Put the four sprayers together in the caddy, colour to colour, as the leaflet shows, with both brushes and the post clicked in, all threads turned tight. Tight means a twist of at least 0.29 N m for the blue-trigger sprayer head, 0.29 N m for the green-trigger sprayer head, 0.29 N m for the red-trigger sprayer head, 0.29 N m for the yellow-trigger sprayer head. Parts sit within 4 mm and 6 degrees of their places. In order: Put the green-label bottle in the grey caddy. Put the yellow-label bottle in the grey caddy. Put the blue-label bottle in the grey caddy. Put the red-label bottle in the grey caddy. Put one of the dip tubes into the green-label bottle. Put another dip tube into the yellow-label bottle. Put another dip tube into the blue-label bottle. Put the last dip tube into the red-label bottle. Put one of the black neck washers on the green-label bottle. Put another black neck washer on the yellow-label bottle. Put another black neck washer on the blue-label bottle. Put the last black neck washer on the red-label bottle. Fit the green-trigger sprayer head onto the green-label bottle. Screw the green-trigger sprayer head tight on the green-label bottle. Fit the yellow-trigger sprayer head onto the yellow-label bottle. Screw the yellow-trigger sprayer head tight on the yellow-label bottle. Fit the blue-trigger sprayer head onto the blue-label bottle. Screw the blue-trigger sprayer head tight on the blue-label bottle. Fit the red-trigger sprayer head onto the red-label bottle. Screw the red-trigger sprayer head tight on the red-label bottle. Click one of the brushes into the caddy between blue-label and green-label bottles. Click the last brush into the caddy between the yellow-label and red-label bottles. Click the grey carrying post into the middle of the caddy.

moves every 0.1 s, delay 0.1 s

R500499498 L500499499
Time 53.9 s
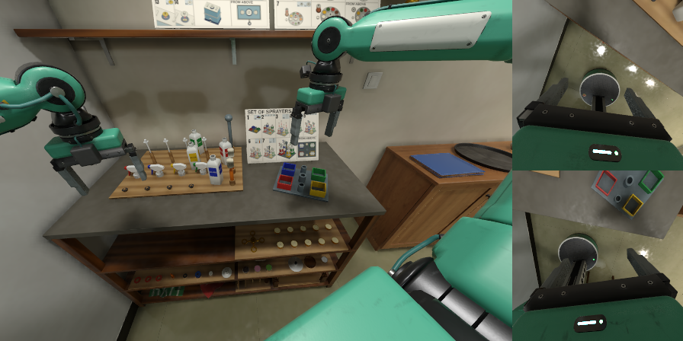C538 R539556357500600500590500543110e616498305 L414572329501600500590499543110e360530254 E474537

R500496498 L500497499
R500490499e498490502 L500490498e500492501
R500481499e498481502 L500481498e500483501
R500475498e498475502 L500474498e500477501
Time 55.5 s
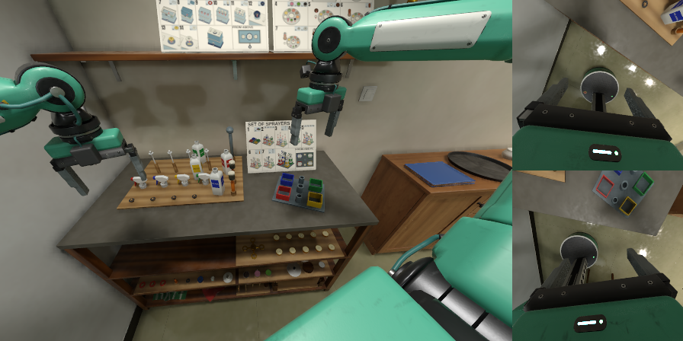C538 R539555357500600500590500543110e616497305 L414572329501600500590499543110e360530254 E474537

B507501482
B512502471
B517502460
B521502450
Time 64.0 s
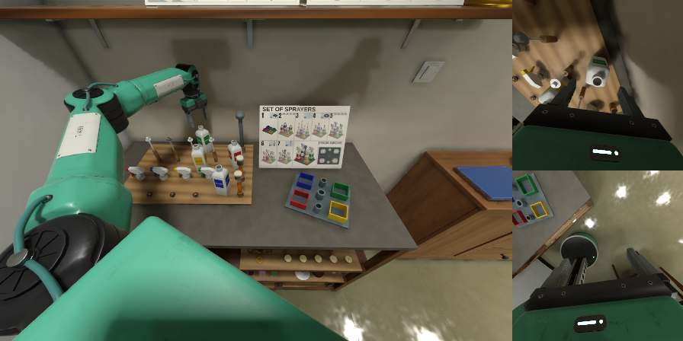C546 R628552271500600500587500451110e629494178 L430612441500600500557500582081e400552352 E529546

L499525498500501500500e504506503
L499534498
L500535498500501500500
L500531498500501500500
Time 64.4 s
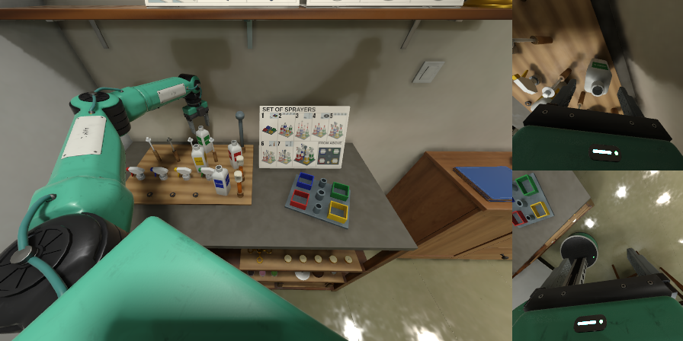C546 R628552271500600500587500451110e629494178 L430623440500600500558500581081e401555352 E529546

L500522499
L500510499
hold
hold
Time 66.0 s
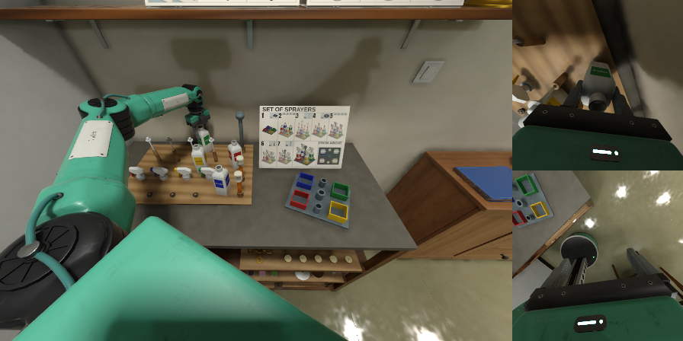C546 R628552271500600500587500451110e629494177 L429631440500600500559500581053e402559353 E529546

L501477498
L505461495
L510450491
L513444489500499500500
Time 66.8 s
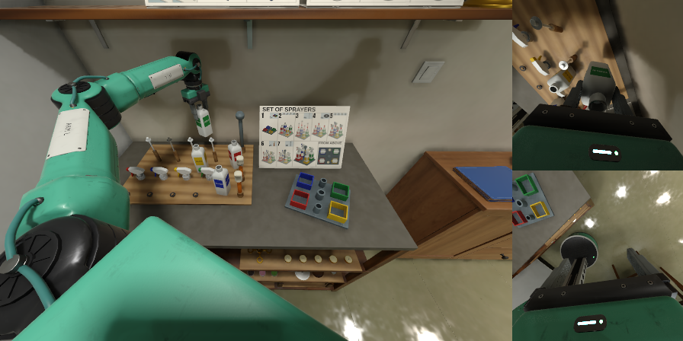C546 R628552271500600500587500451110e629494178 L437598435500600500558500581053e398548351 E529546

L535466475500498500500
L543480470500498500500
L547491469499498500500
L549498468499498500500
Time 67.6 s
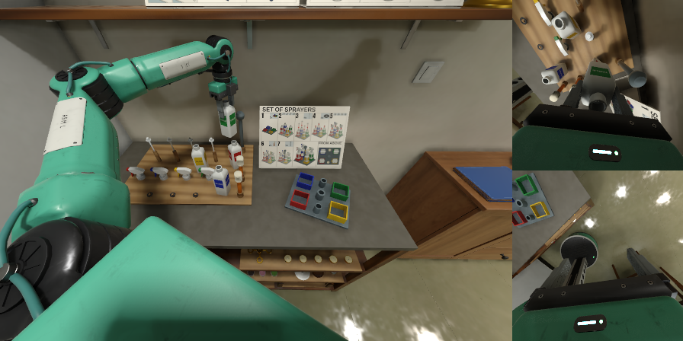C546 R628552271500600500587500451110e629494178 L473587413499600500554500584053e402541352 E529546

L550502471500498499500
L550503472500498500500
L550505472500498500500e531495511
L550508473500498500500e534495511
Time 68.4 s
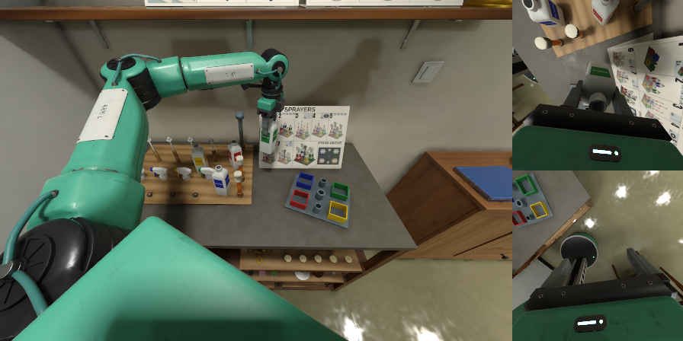C546 R627552271500600500587500451110e629494178 L515592391500600500549500587053e425538360 E529546

L551510476500498500500e545501506
L550510477500498500500e547501504
L551510478500498499500
L551510479500498499500
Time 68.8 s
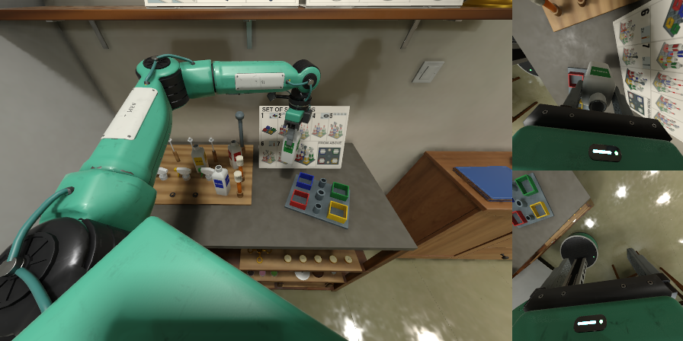C546 R627552271500600500587500451110e629494178 L536597381499600500546501589053e443538362 E529546

L551510479
L551510479501498500500
L551510480
L549510481500498499500
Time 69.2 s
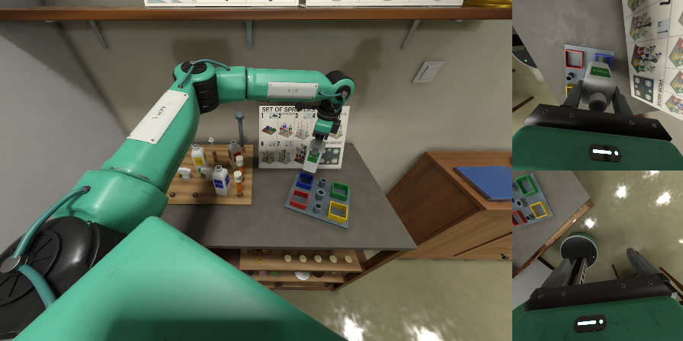C546 R627552271500600500587500451110e629494177 L558601373499600500544500590053e464540361 E529546

L546509483500498499500
L541507486
L537507487501499499500
L532507489
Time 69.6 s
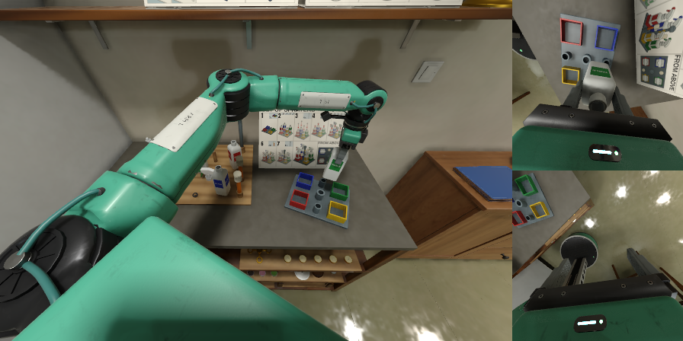C546 R627552271500600500587500451110e628494178 L577606366499600500542501591053e483543356 E529546

L527507490500499500500
L522510492500499500500
L517513494
L509515497
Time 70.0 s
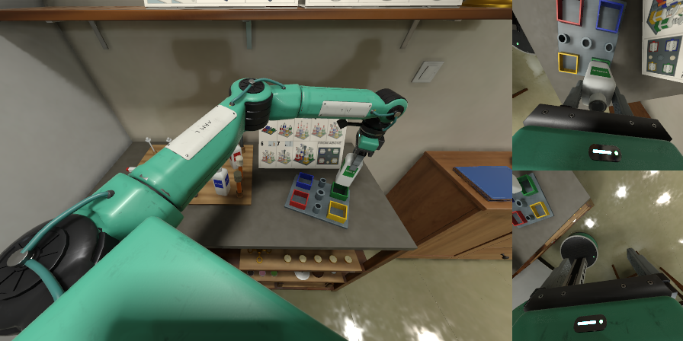C546 R627552271500600500587500451110e628494178 L589610363499600500540500591053e496547351 E529546

L502515499
L498514500
L498511499
L499506499
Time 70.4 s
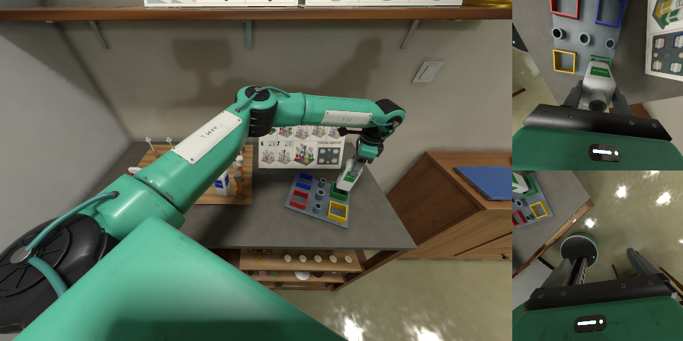C546 R627552271500600500587500451110e628494178 L590616362500600500541500591053e499550349 E529546

hold
hold
L498499499
hold
hold
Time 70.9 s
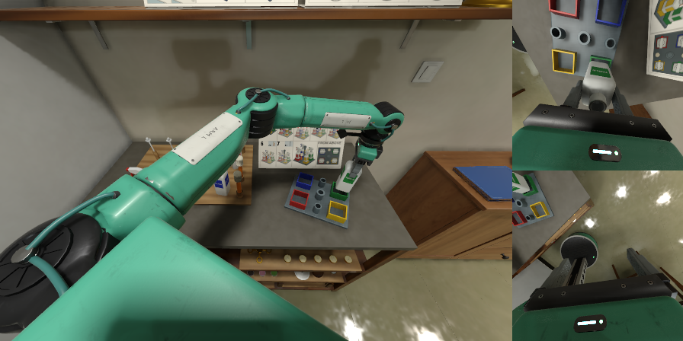C546 R627552271500600500587500451110e628494178 L590618362500600500541500591053e499551349 E529546

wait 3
L497499500
L496499500
hold
hold
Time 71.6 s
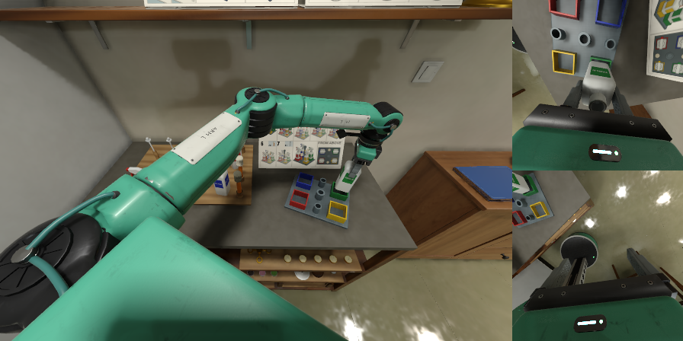C546 R627552271500600500587500451110e628494178 L590618362500600500541500591053e498551350 E529546

L499499500500499500500
hold
L499505501
L500512503
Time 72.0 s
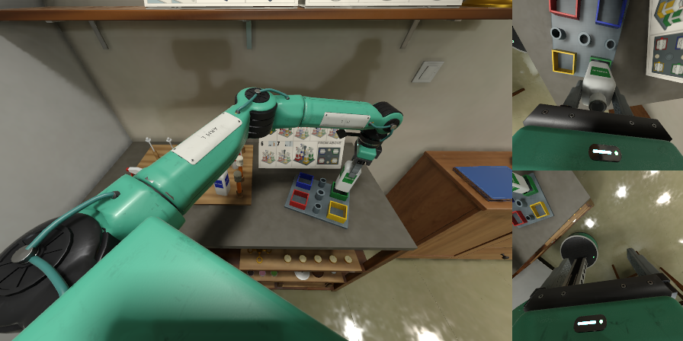C546 R627552271500600500587500451110e628494178 L590618362500600500540500592053e498551349 E529546

L500518503
L500521501
L499522500
L498522499
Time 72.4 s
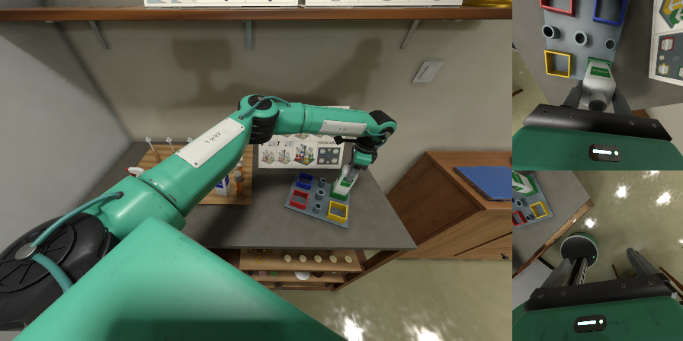C546 R627552271500600500587500451110e628494178 L590626363499600500540500592053e500556349 E529546

L498514499
L498505499
hold
hold
L499500500500500500524
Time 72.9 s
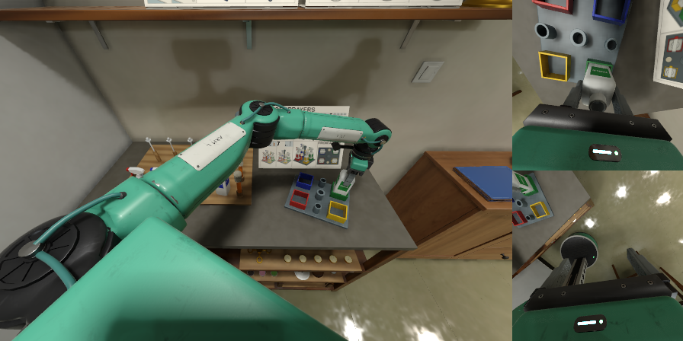C546 R627552271500600500587500451110e629494178 L590631363500600500540500592053e500559349 E529546

hold
hold
hold
hold
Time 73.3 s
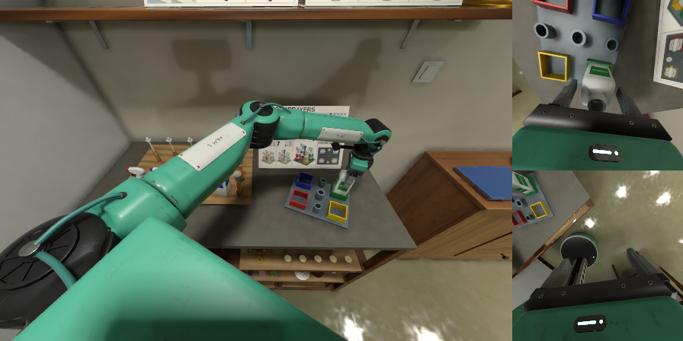C546 R627552271500600500587500451110e628494178 L590631363499600500540500592077e500559349 E529546

hold
L498487499
L498475499
L498463499e500478499
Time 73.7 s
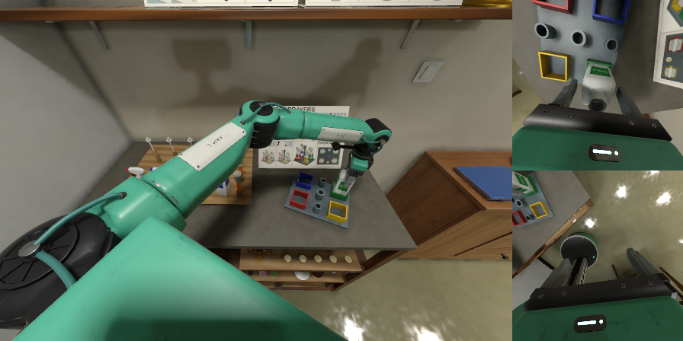C546 R627552271500600500587500451110e628494178 L590630363499600500540500592077e500558349 E529546

L495460500
L480461504500503500500
L462470508500507500500
L448483512500510500500
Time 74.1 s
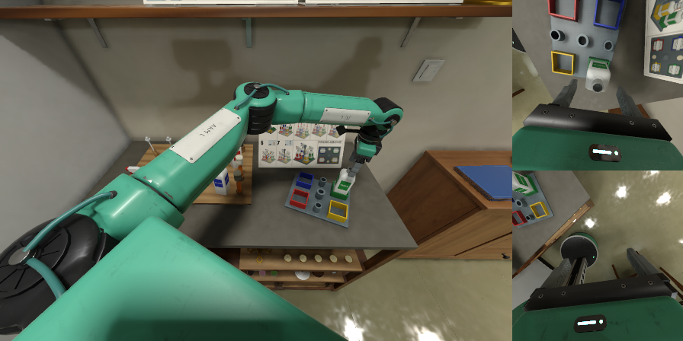C546 R627551271500600500587500451110e628494178 L587614364499600500541500591077e496548351 E529546

L443493514499511500500
L440498515499511500500
L441499514500511500500
L441499513500511500500
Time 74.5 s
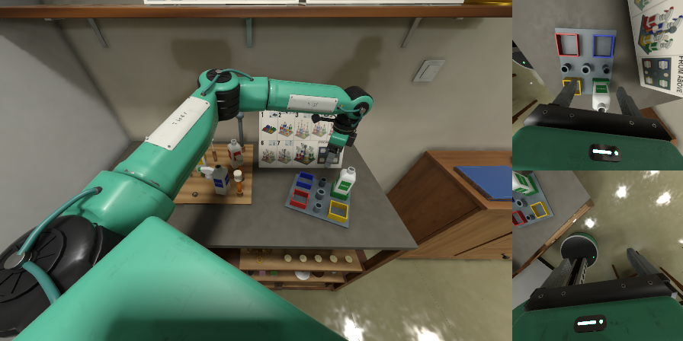C546 R627551271500600500587500451110e628494177 L566609369500600500554500584077e474544359 E529546

L440499513499511501500
L440499514499511501500
L441499514500512501500e448500502
L441499514500512500500e449500499
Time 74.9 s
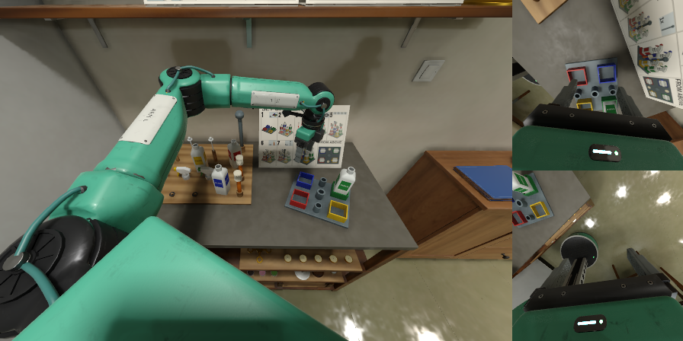C546 R627551271500600500587500451110e629494177 L542609375500600500567500574077e450544363 E529546

L441498513499511500500e447499495
L440499513499511501500
L442497513500511501503
L442498513500511500500
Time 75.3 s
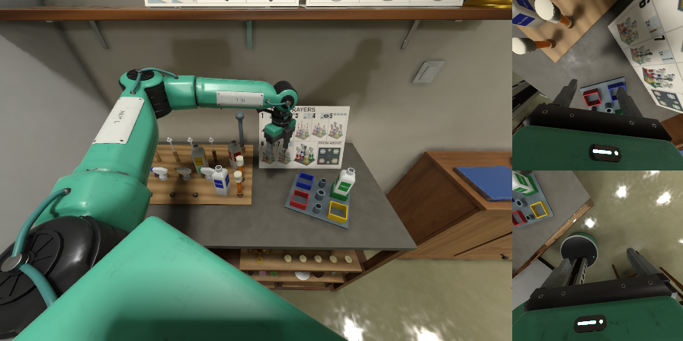C546 R627552271500600500587500451110e629494177 L518609381500600500579500562077e428545361 E529546

L442498513500511500500
L442498514500511500500
L443498513500511501500e460502482
L442499513500511501500
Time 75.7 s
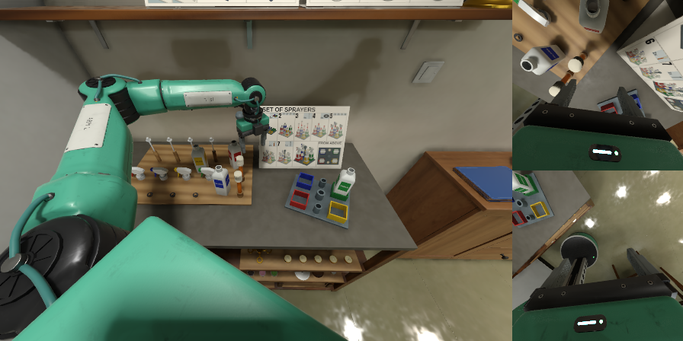C546 R628552271500600500587500451110e629494178 L495609387501600500588499548080e407547355 E529546

L443498512500511500500
L442498513499511500500
L442498513500511501500
L442498513500511501500
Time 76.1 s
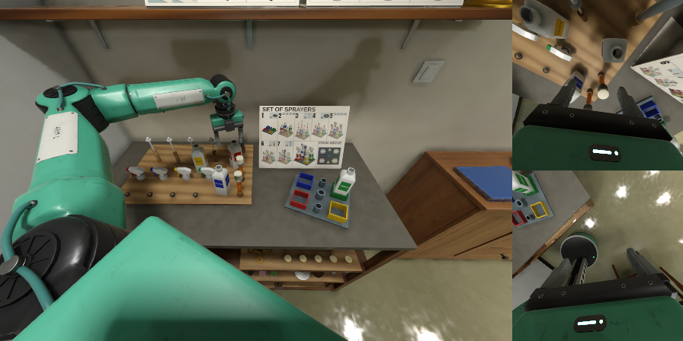C546 R628552271500600500587500451110e629494178 L471608393501600500594499533080e390549346 E529546

L443498513500511500500
L447498512500510500500
L451499511500509500500e481503482
L458504509500508501500e486500485
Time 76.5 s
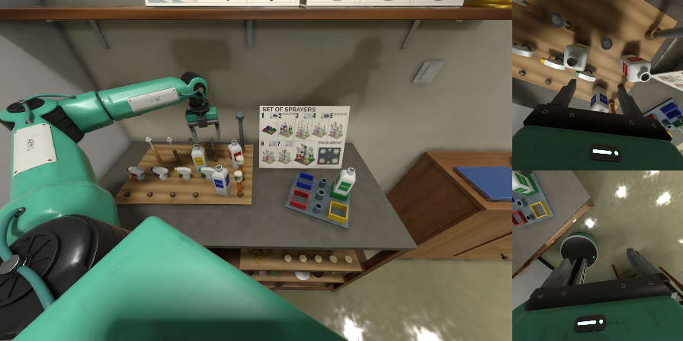C546 R628552271500600500587500451110e629494178 L447608399501600500598499518080e378553336 E529546

L466509507500507501500e490503490
L480512504e495505495
L493511501e499502499
L500507499
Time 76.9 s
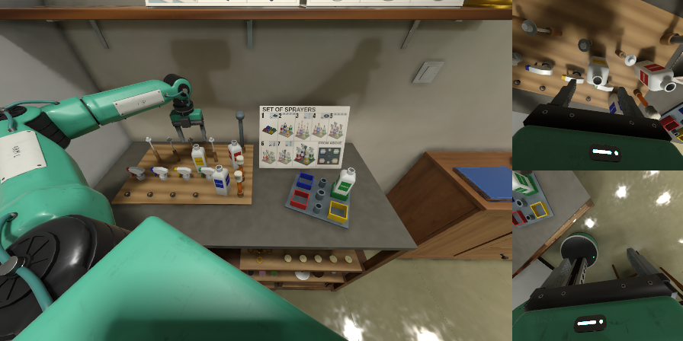C546 R628552271500600500587500451110e630494178 L433611402500600500600500509080e373554331 E529546

L501502498
hold
hold
L500499499
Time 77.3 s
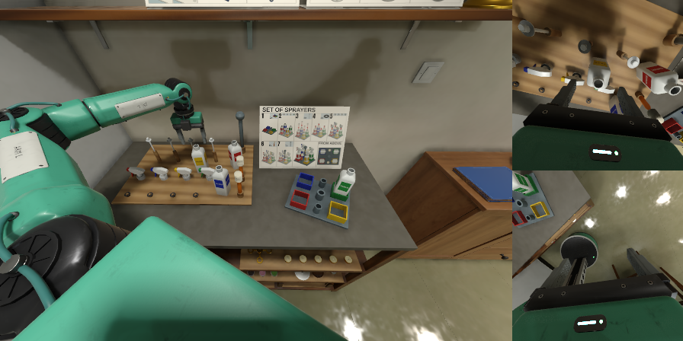C546 R628552271500600500587500451110e629494178 L433614402500600500600500509080e373554331 E529546

hold
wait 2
L501499498
L502499498
hold
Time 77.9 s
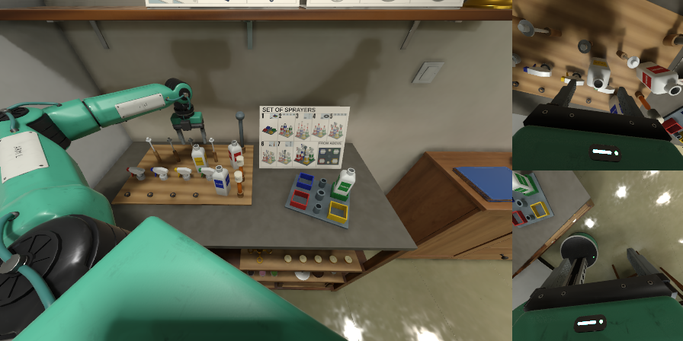C546 R628552271500600500587500451110e630494178 L433614402500600500600500509080e373554331 E529546

hold
hold
L500511498
L501523498
L501532499500499500500
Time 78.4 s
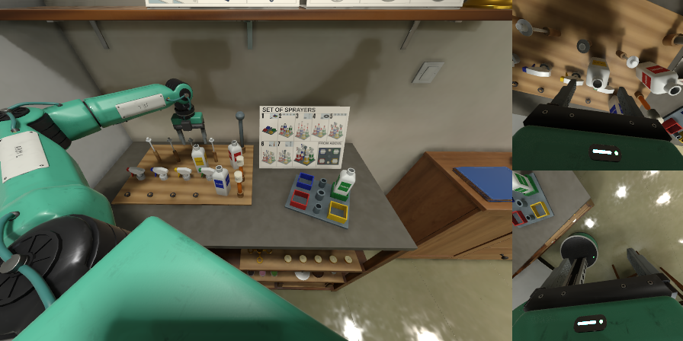C546 R628552271500600500587500451110e629494178 L433616402500600500600500509080e374555332 E529546

L501534500
L500530499
L500520499
L500510498
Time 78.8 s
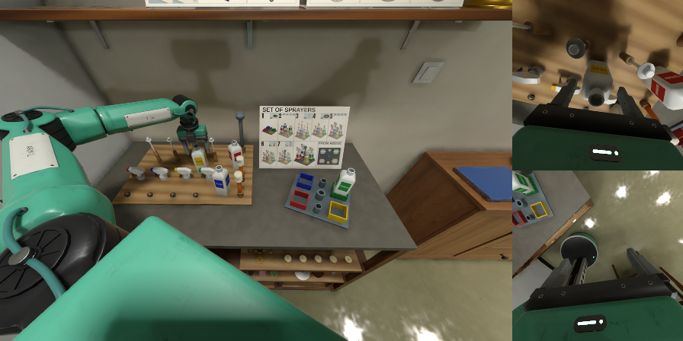C546 R628552271500600500587500451110e630494178 L434629402500600499600500510080e375557333 E529546

hold
hold
L500498499501500500460
L500499499500500500460
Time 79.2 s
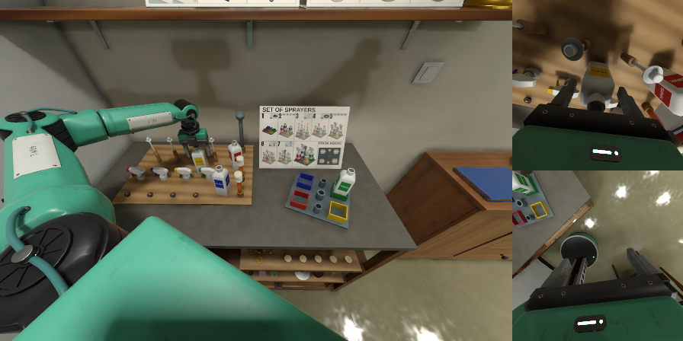C546 R628552271500600500587500451110e630494178 L434632402500600500600500510080e375557333 E529546

L500499499500500500460
L500499499500500500460
L500499499500500500490
L500499499500500500490
L500499499500500500490
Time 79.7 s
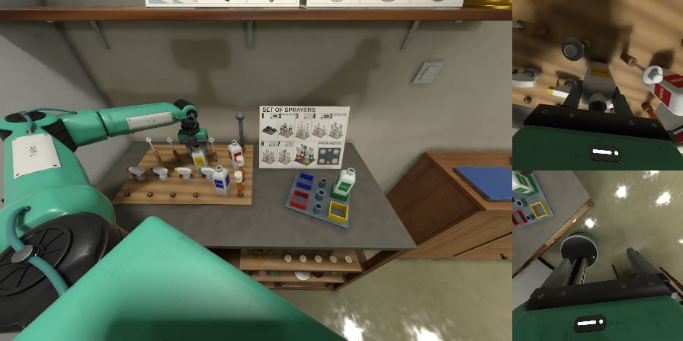C546 R628552271500600500587500451110e630494178 L434632402500600500600500510053e375557333 E529546

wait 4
L500489499
L500477499
L501461498
L503450496
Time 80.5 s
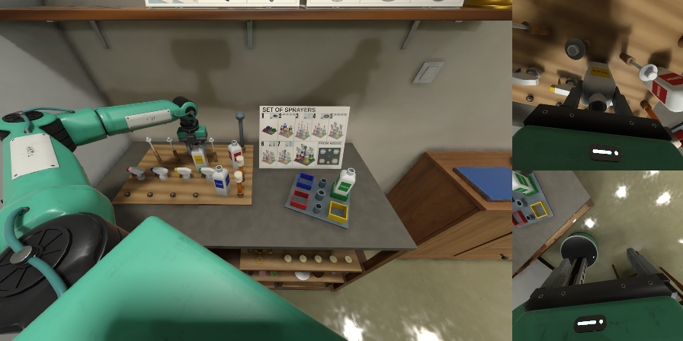C546 R628552271500600500587500451110e630494178 L434628402500600500600500510053e374557332 E529546

L511445493500501500500e503489502
L521449490500502500500e507488507
L533457485500503500500e511489511
L541464482500504500500e515487514
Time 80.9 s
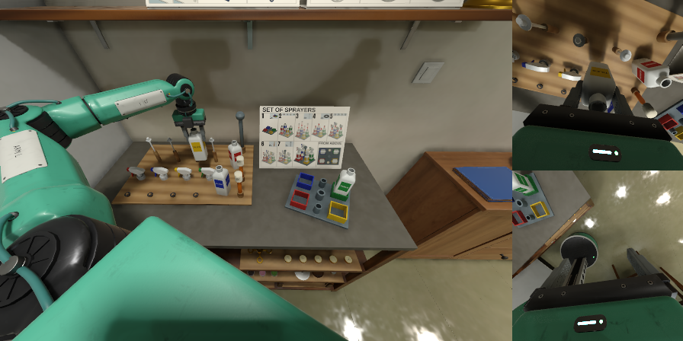C546 R628552271500600500587500451110e630494178 L438607400500600500600500509053e375553333 E529546

L545468480500505500500e519486517
L545470479500505500500
L547475478500505500500
L548480477500505500500
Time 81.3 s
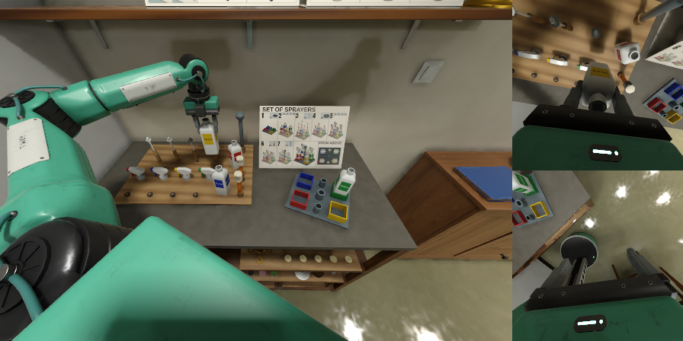C546 R628552271500600500587500451110e629494178 L456593392500600500600500502053e381548338 E529546

L551487477500505500500
L551494477500505500500
L552498476500505500500e533488520
L552500476500505500500e537488520
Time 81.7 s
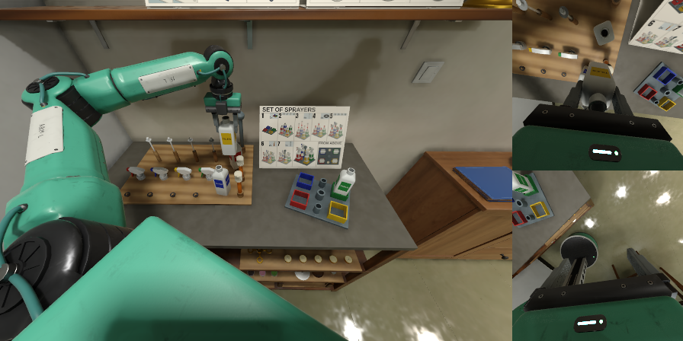C546 R628552271500600500587500451110e629494178 L477588383500600501600500495053e393544347 E529546

L552502476500505499500e539490519
L552505476500505499500e542494519
L552508476500505499500e545496518
L551510477500505500500e547498517
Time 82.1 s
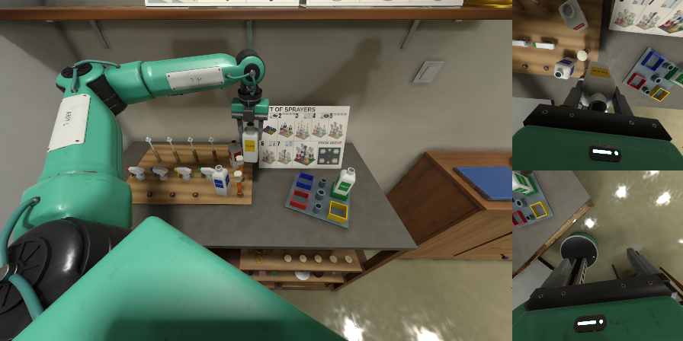C546 R628552271500600500587500451110e629494178 L498589374500600500599500488053e408539354 E529546

L551512477500505500500e546497514
L550512477500506499500
L550512477500506499500
L550512478500505499500
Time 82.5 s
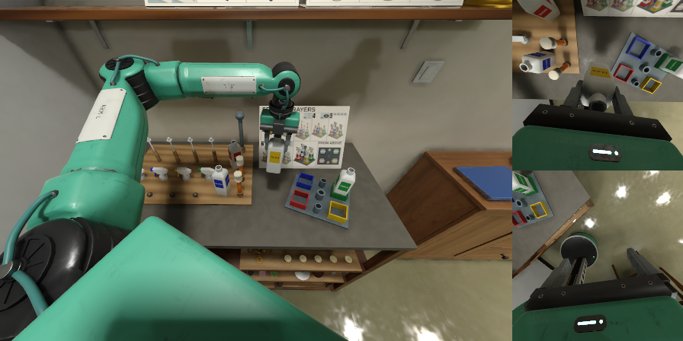C546 R627552271500600500587500451110e629494178 L520594364500600500598501480053e427538360 E529546

L550513477500505500500
L550513477500505500500e553502502
L550512477500505499500e554502499
L550512477500505499500
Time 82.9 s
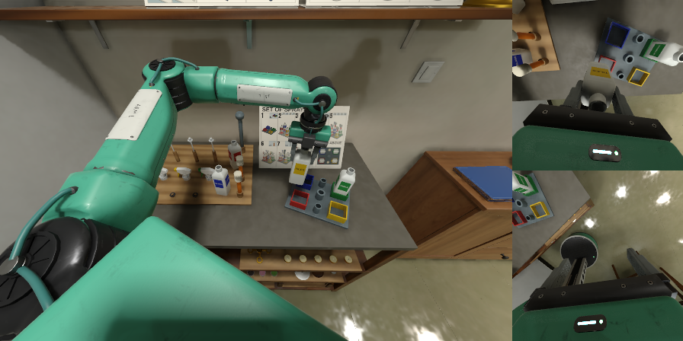C546 R627552271500600500587500451110e629494178 L541600355499600500596501473053e449539362 E529546

L548512478500505499500
L544511480500504499500
L540510482500504499500
L535508484501504499500
